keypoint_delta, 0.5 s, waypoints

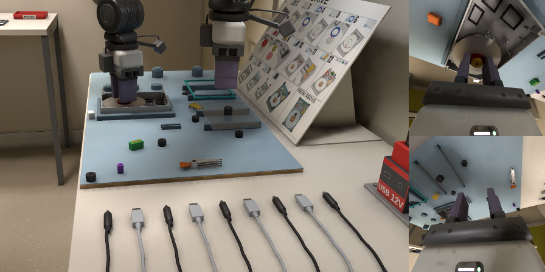R 45 211 750, 0 100 0, -2 0 -100, 41. L -168 300 908, 0 100 0, 55 0 -83, 28. Base. Camera 347, 1 40 92, 100 -3 0

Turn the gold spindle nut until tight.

R500500500 L500500500484500522517500477 B500500500
